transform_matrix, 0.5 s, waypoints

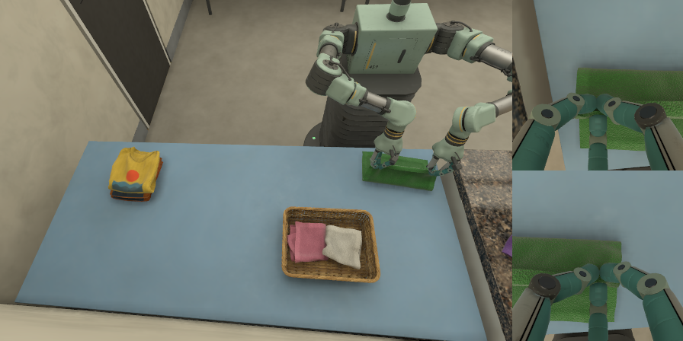R 519 -41 901, 24 -3 -97, -55 -83 -11, 4, tips 0 -7 147, 9 6 147, -10 7 146. L 542 154 902, 25 -3 -97, 39 -91 12, 2, tips 0 6 147, 6 -5 147, -11 -6 145. Base. Camera 1088 -409 1835, -49 -10 -87, -8 99 -7
right matrix: 0.801 -0.548 0.240 0.519 -0.558 -0.829 -0.031 -0.041 0.216 -0.109 -0.970 0.901; gripper: 0.004; thumb: 0.000 -0.007 0.147; index: 0.009 0.006 0.147; middle: -0.010 0.007 0.146
left matrix: 0.888 0.388 0.246 0.542 0.407 -0.913 -0.028 0.154 0.213 0.125 -0.969 0.902; gripper: 0.002; thumb: 0.000 0.006 0.147; index: 0.006 -0.005 0.147; middle: -0.011 -0.006 0.145
base: 0.000 0.000 0.000

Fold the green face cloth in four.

right matrix: 0.767 -0.524 0.370 0.481 -0.550 -0.834 -0.040 -0.038 0.329 -0.173 -0.928 0.882; gripper: 0.043; thumb: 0.000 0.026 0.122; index: -0.029 -0.017 0.109; middle: 0.025 -0.015 0.112
left matrix: 0.853 0.367 0.372 0.504 0.413 -0.909 -0.050 0.157 0.320 0.196 -0.927 0.881; gripper: 0.043; thumb: 0.000 -0.025 0.122; index: -0.030 0.018 0.109; middle: 0.024 0.014 0.113
